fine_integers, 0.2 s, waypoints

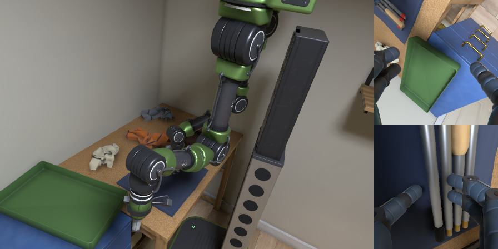R 328 37 43, 41 -6 -91, 90 -12 42, 31, tips 0 -26 146, 12 22 147, -12 22 146. L 217 504 302, 25 -44 -86, -29 81 -50, 89, tips 0 53 146, 12 -53 147, -12 -53 147. Base. Camera -34 956 939, 25 -81 -52, -92 -37 13
32813,3729,4319,21015,18336,4018,3139,0,-2642,14590,1151,2208,14652,-1152,2206,14631,21708,50446,30242,-5296,28246,-7418,8920,0,5350,14597,1152,-5281,14705,-1151,-5281,14705,0,0,0

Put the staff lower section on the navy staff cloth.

32412,1162,5995,21238,18547,3644,2957,0,-2442,14492,1151,2215,14647,-1151,2240,14627,21698,50427,30257,-5296,28253,-7394,8965,0,5377,14595,1151,-5317,14702,-1152,-5317,14702,20,12,1
